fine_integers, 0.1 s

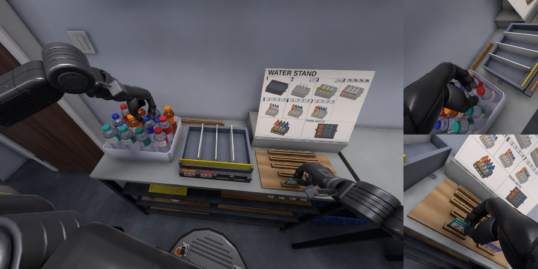R 428 -249 67, 14 3 -99, 97 22 14, 0, tips 15 40 124, 24 54 125, 6 54 125, -10 40 61, -21 40 55. L 370 323 282, 0 0 -100, -98 20 0, 15, tips 15 -32 125, 24 -62 125, 7 -62 126, -10 -40 66, -21 -39 59. Base. Head 19 45. Camera 93 26 586, 63 23 -74, 32 -95 -2
42769,-24940,6716,19050,23818,1703,0,1532,3995,12397,2360,5393,12549,607,5438,12511,-980,4048,6060,-2075,4021,5505,36953,32254,28184,19795,-24366,16,1512,1469,-3159,12451,2367,-6170,12524,650,-6171,12557,-977,-4012,6585,-2105,-3944,5933,0,0,0,3261,7831

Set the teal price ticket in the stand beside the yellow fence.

42688,-24733,9368,19050,23820,1701,0,1714,5279,11934,2182,4612,12243,550,4780,12216,-984,4046,5820,-2082,4003,5362,36943,32244,28194,19795,-24368,12,1457,1480,-3238,12452,2367,-6165,12525,642,-6210,12561,-979,-4014,6582,-2171,-3945,5884,0,-2,2,3255,7825
